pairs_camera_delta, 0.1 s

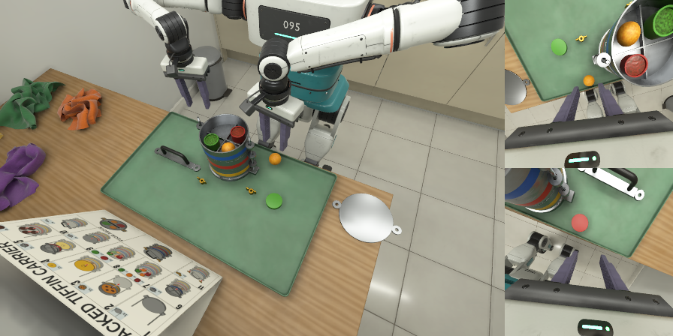R -184 -222 848, 8 51 85, -97 -16 19, 55. L 64 -76 704, 8 52 85, -80 -48 36, 47. Base. Camera 679, -7 -51 -85

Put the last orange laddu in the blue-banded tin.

R: position x=+0 y=+0 z=+0 | L: position x=+4 y=+20 z=+32 rotation rx=+0.2 ry=-0.1 rz=+0.0 | base forward=+0 left=+0 turn_left=+0.0
